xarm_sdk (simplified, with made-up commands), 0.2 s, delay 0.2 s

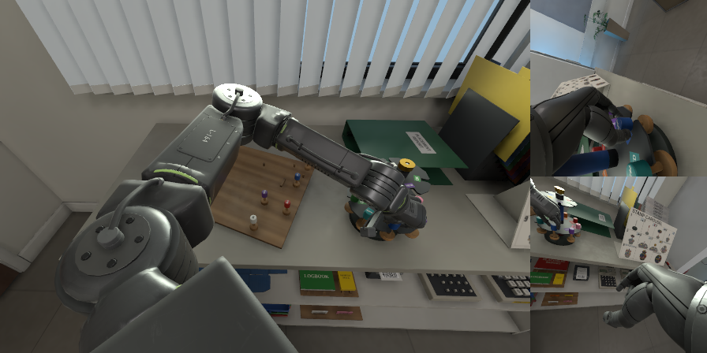R 423 -300 203, -7 26 -96, 97 25 0, 26, tips 13 13 104, 13 66 106, 5 37 62, -8 34 56, -18 33 50. L 534 79 105, 37 20 -91, -51 86 -2, 11, tips 12 -23 105, 13 -55 106, 6 -38 56, -9 -35 50, -18 -34 46. Base. Head 49 45. Camera 106 61 554, 46 54 -70, 76 -65 0
right.set_servo_cartesian([423.2, -300.3, 202.9, 180.0, -15.4, 104.7])
right.set_gripper_position(273)
right.move_thumb(12.7, 12.7, 104.4)
right.move_index(13.0, 65.8, 105.6)
right.move_middle(5.3, 36.6, 62.4)
right.move_ring(-8.2, 33.7, 55.6)
right.move_little(-17.8, 32.8, 49.9)
left.set_servo_cartesian([534.2, 78.5, 104.7, -178.5, 24.8, -148.7])
left.set_gripper_position(116)
left.move_thumb(12.1, -22.8, 104.6)
left.move_index(12.6, -55.2, 105.8)
left.move_middle(5.5, -37.6, 55.7)
left.move_ring(-8.7, -34.8, 50.2)
left.move_little(-17.7, -33.7, 45.8)
base.move(0.0, 0.0, 0.0)
head.move(49.1, 44.7)

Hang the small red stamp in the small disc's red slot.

right.set_servo_cartesian([423.2, -300.1, 202.9, 180.0, -15.3, 104.7])
right.set_gripper_position(268)
right.move_middle(5.3, 36.6, 61.9)
right.move_ring(-8.2, 33.6, 55.5)
right.move_little(-17.5, 32.9, 49.7)
left.set_servo_cartesian([520.2, 70.6, 120.8, -178.6, 24.0, -148.5])
left.set_gripper_position(243)
left.move_thumb(12.5, -14.8, 104.5)
left.move_index(12.3, -64.2, 105.7)
left.move_middle(5.5, -37.5, 57.7)
left.move_ring(-8.7, -34.3, 53.1)
left.move_little(-17.7, -33.7, 47.3)
base.move(-0.1, 0.0, 0.0)
head.move(49.0, 44.7)
